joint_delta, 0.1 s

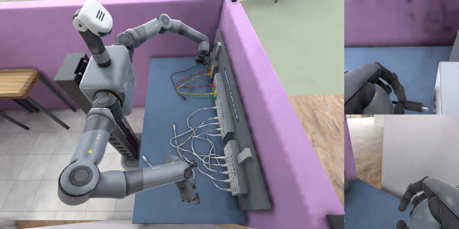R joints 91 111 -121 119 -135 55 -39, 444 -482 142, 40 11 -91, 9 -99 -8, 6, tips 17 31 108, 25 62 109, 6 44 75, -13 40 66. L joints 75 66 -112 54 -84 60 -42, 602 508 63, 36 -11 -93, 54 -78 30, 0, tips 14 -36 107, 24 -51 109, 6 -45 64, -14 -43 57. Torso joints 757. Base. Camera 364 -569 984, -3 53 -85, 100 -1 -4

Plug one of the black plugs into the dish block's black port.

R500499500499500500500499t500500500i500500500m500499499r500500500 L501498501496501502498501t504493497i500507495m500500500r500500500 B500500500
